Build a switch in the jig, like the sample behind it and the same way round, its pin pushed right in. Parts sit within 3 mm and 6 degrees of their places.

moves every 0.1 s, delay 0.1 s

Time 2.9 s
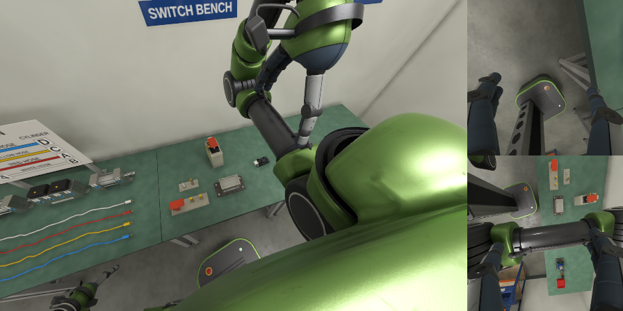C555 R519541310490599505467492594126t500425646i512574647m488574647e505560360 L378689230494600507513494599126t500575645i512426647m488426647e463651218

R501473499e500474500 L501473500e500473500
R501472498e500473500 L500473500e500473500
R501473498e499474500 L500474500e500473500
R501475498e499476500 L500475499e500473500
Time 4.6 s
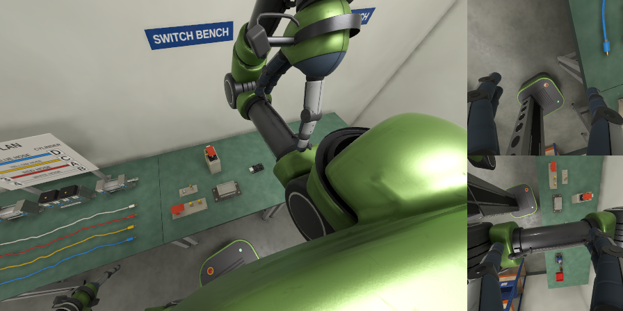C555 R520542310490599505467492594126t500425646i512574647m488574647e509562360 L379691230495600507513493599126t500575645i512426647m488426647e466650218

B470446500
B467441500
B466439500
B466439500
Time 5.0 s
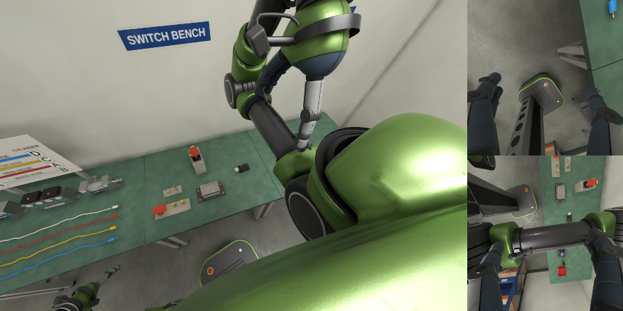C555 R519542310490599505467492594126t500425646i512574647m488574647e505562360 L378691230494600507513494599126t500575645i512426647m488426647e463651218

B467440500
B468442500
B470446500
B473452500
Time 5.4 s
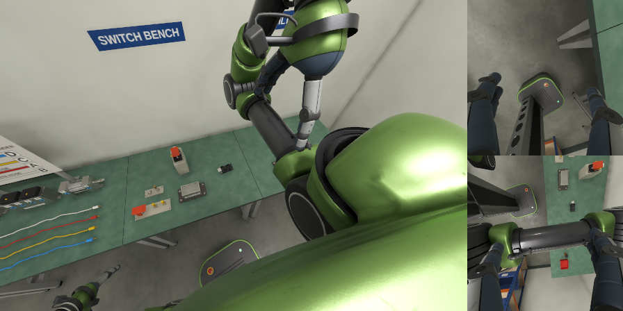C555 R519542310490599505467492594126t500425646i512574647m488574647e505562360 L378690230494600507513494599126t500575645i512426647m488426647e463651218

B477459500
B482468500
B488478500
B494488500
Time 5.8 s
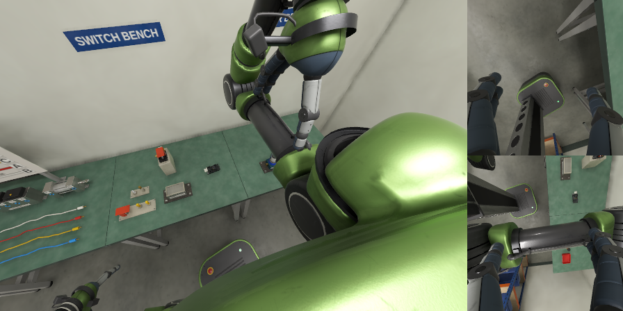C555 R519542310489599505467492594126t500425646i512574647m488574647e503562359 L377690230494600507513494599126t500575645i512426647m488426647e461651218

hold
hold
hold
hold
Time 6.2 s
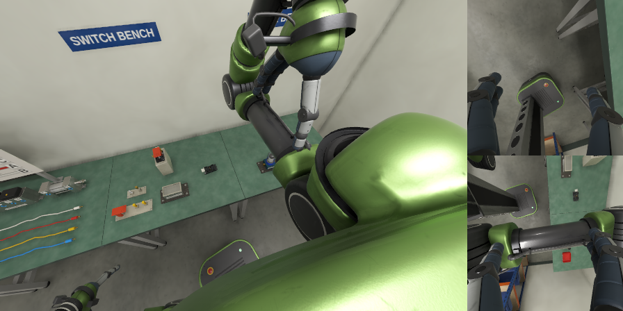C555 R519542310490599505467492594126t500425646i512574647m488574647e504562359 L377691230494600507513494599126t500575645i512426647m488426647e462651218

hold
hold
hold
hold
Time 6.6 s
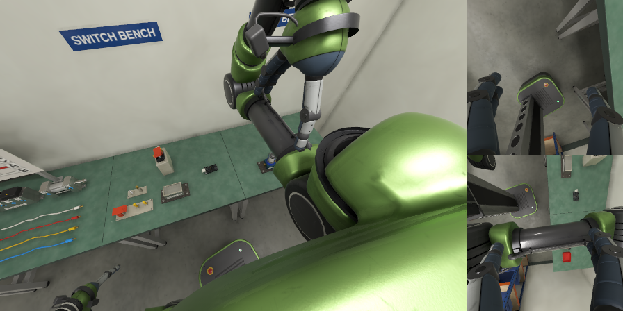C555 R519542310490599505467492594126t500425646i512574647m488574647e505562360 L378690230494600507513494599126t500575645i512426647m488426647e463651218

hold
hold
hold
hold
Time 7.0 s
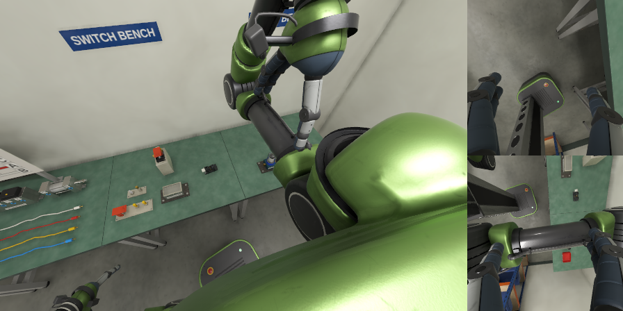C555 R519542310490599505467492594126t500425646i512574647m488574647e505562359 L378691230494600507513494599126t500575645i512426647m488426647e463651218

R500502500490499499500t500504500i500496500m500496500 L501498510500500498500t500496500i500504500m500504500
R497506502479497497500t500512500i500488500m500488500 L500497521499500496500t500488500i500512500m500512500
R494510505466496496500 L498495537499499492500t500488500i500512500m500512500
R492514507457496496500t500511499i500490499m500490499 L497494547498499489500t500489500i500511500m500511500
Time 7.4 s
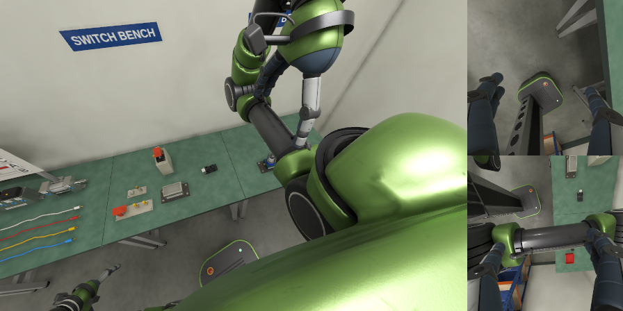C555 R519543310491600496466500594121t500430646i512568647m488568647e506567360 L378690233496600507513494599122t500570646i512431647m488431647e462651217

R490517508450497498500t500511499i500490499m500490499 L497493553498499485500t500489500i500511500m500511500
R489519508444499500500t500511500i500489500m500489500 L498493555498499483500t500489500i500511500m500511500
R489521508442501504500t500512500i500488500m500488500 L498492555498498480500t500489500i500511500m500511500
R489522508441505506500t500504500i500497500m500497500 L498493555498498479500t500489500i500511500m500511500
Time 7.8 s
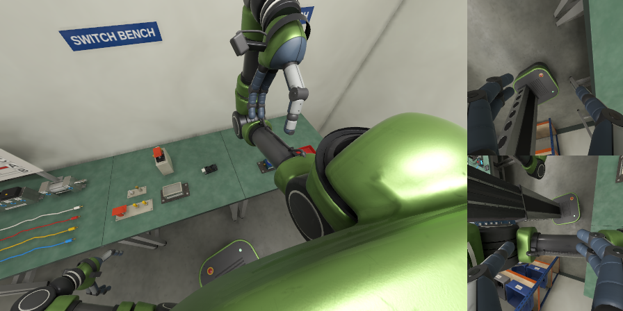C555 R516548311496583445463550578093t500445645i512555646m488555646e513596353 L377688249511599504511495599092t500556646i512446647m488446647e452652214

R488522508442509508500t500515500i500489500m500489500 L497493555497498478500t500489500i500511500m500511500
R487523508442512509500t500505500i500495500m500495500 L497493555497498478500t500489500i500511500m500511500
R486523509443516510500t500513499i500489500m500489500 L497493556497498478500t500489500i500512500m500512500
R485524511444520509500t500498500i500499500m500499500 L497493556498498478500t500488500i500512500m500512500
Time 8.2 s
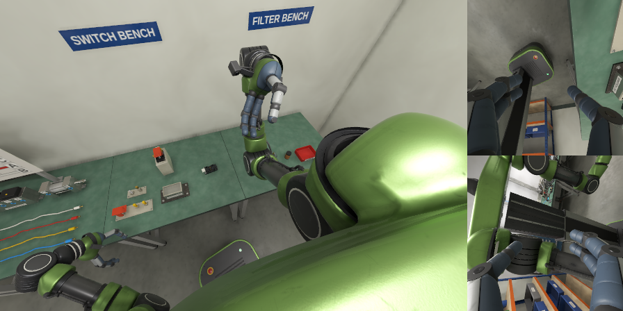C555 R511554313485529405461586532070t500457646i512544647m488544647e524629332 L376686268536593501508497600066t500542646i512459647m488459647e434652219

R483524512446524508500i500501500m500501500 L497493555498498479500t500488500i500512500m500512500
R482525515447527506500 L497493555498498480500t500494500i500504500m500504500
R479526518449531504500 L497493554498498483500t500491497i500508498m500508498
R477527523451534501500 L498493553498498485500t500496500i500504500m500504500
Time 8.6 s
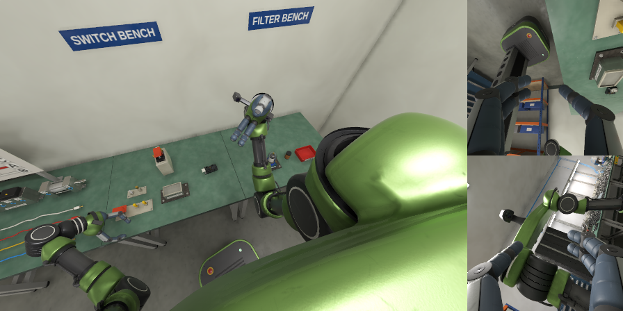C555 R505560318462465414454588485070t500456646i512543647m488543647e534649297 L376684287558581499505498600041t500529646i512471647m488471647e419647229

R472530530454537496500 L499494546499498489500t500493498i500506499m500506499
R468534536457539491500 L499495536499499492500t500483495i500513497m500513497
R465540543461540484500 L500497522t500496499i500503499m500503499
R463544548466539479500 Lt500489497i500509498m500509498
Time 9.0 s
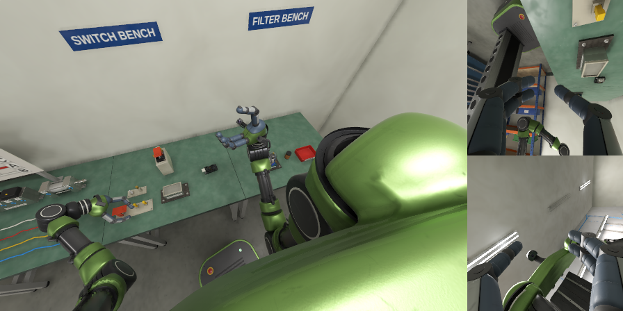C555 R495568329435432466444573461071t500455646i512544647m488544647e542652263 L375682303570572498503500600024t500520644i512478646m488478646e408642240

R463549550472536475500 Lt500509503i500495502m500495502
R464552550477532473500 Lt500508503
R465556549480527472500
R466559547482522472500
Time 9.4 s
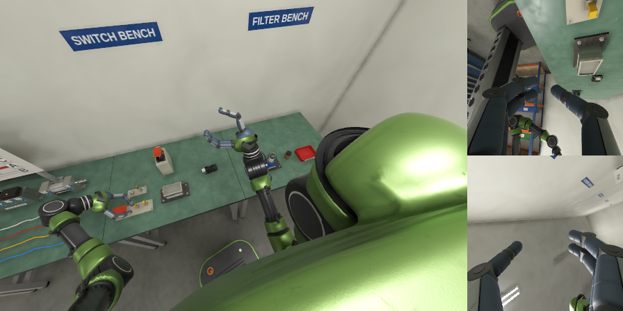C555 R482584347417449521445573459071t500455646i512544647m488544647e548649250 L375681306571571498503500600023t500520644i512480646m488480646e407640242

R468562544481515474500
R469564541479509477500
R471568537476504480500
R472570533474502483500
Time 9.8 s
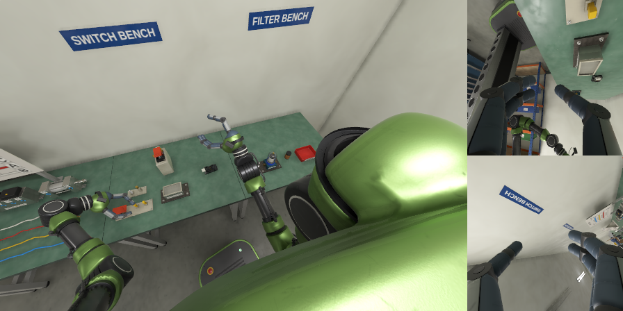C555 R470606363413483547459578452071t500455646i512544647m488544647e550650253 L375682306571571498503500600029t500524645i512477646m488477646e407640241

R474573530472501485500
R475574527471501486500
R476576524471501485500
R479577521472501483500
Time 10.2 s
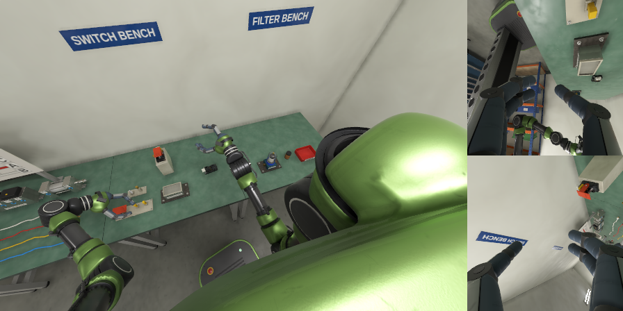C555 R461631374414514549471566430071t500455646i512544647m488544647e547651261 L375682306571571498503500600029t500524645i512477646m488477646e407640241

R481578517475501479500
R484579515478501474500
R487580512482498467500
R490581509485495460500
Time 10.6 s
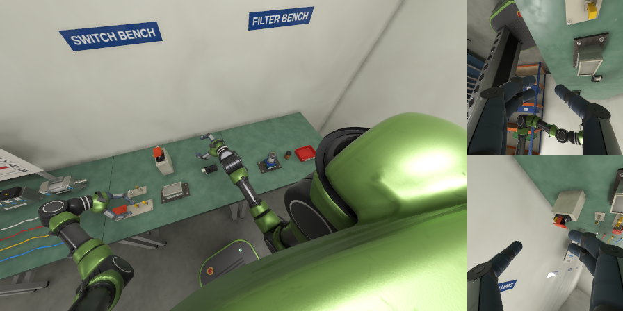C555 R454658381421546541483547414071t500455646i512544647m488544647e541652270 L375682306571571498503500600029t500524645i512477646m488477646e407640241

R494581506486490454500
R496581504486486450500
R500573502485484451500
R501563499485483455500
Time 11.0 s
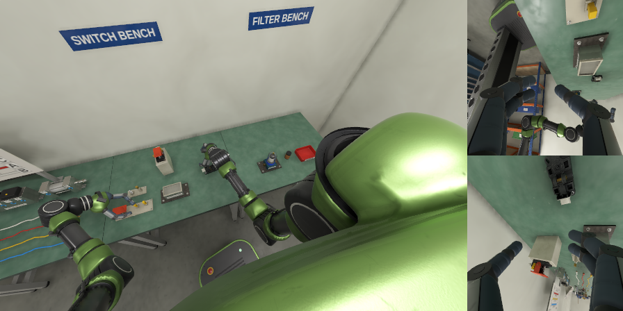C555 R451687383452584524511533406071t500455646i512544647m488544647e532651283 L375682306571571498503500600029t500524645i512477646m488477646e407640241

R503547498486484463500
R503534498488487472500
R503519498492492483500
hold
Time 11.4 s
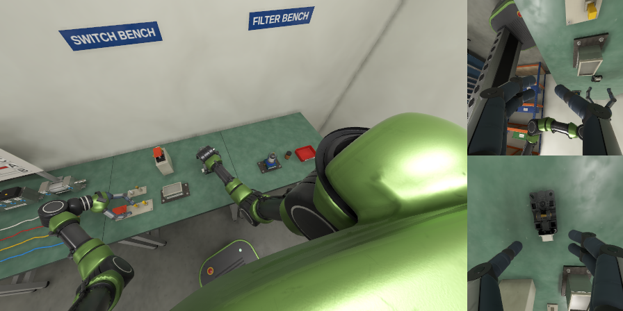C555 R453707383493600504538506408071t500455646i512544647m488544647e519646297 L375682306571571498503500600029t500524645i512477646m488477646e408641241

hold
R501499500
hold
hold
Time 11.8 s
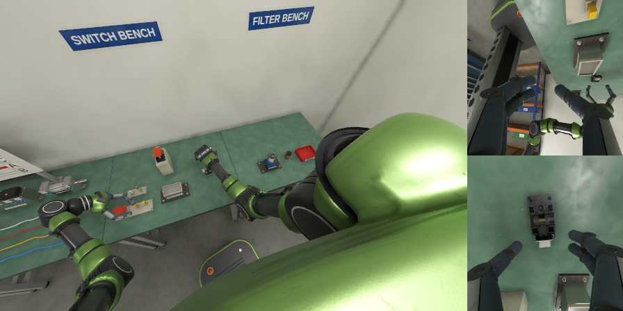C555 R453709382500600500542500409071t500455646i512544647m488544647e516645300 L375682306571571498503500600029t500524645i512477646m488477646e407641241

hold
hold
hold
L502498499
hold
